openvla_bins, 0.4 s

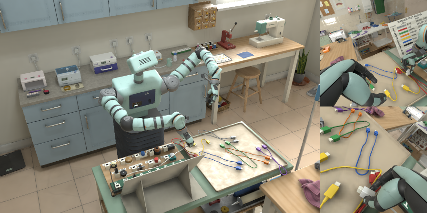R 176 236 1925, 5 61 79, 61 61 -50, 3, tips 13 28 104, 13 49 105, 5 37 53. L 305 -28 1985, -43 85 31, -41 -49 77, 15, tips 12 -20 104, 13 -59 105, 6 -36 62. Base. Camera 1320, -2 -84 -55

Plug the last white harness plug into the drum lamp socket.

117 76 90 124 120 125 0 129 130 127 128 126 127 128 128 128 128 128 128 128 128 128 48 128 128 128 128 128 128 128 128 128 128 128 128
